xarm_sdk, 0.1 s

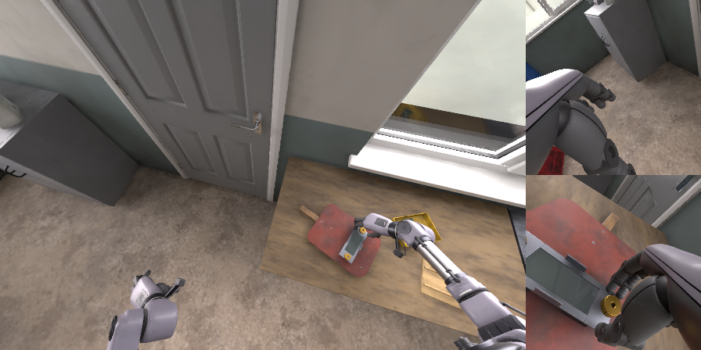R 282 -491 58, 0 -2 -100, 80 60 -1, 41, tips 15 19 124, 23 75 126, 5 75 125, -11 40 66, -27 38 59. L 293 325 179, 13 2 -99, -61 -79 -9, 96, tips 15 12 123, 26 -105 124, 5 -106 125, -16 -106 122, -40 -102 103. Base. Head -15 63. Camera 221 -16 952, 44 -12 -89, -26 -97 0
right.set_servo_cartesian([281.7, -490.8, 57.5, -179.3, 0.7, 126.8])
right.set_gripper_position(362)
right.move_thumb(14.5, 19.0, 124.1)
right.move_index(23.0, 74.6, 125.6)
right.move_middle(5.0, 75.2, 125.3)
right.move_ring(-11.3, 40.0, 65.8)
right.move_little(-27.0, 37.5, 59.4)
left.set_servo_cartesian([293.3, 324.7, 178.8, -174.8, -5.1, -38.4])
left.set_gripper_position(850)
left.move_thumb(15.0, 12.0, 123.1)
left.move_index(25.9, -105.4, 124.4)
left.move_middle(5.0, -106.2, 125.3)
left.move_ring(-16.1, -106.4, 121.7)
left.move_little(-39.7, -102.0, 103.2)
base.move(0.0, 0.0, 0.0)
head.move(-14.9, 62.9)

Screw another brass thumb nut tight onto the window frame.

right.set_servo_cartesian([283.9, -490.2, 59.5, -179.5, 0.0, 154.3])
right.move_thumb(14.6, 19.1, 124.1)
right.move_index(23.1, 74.2, 125.6)
right.move_middle(5.0, 75.1, 125.3)
right.move_ring(-11.4, 40.0, 65.8)
right.move_little(-27.4, 37.9, 59.0)
left.set_servo_cartesian([293.7, 325.0, 179.0, -174.8, -5.1, -38.5])
base.move(-0.1, -0.1, 0.0)
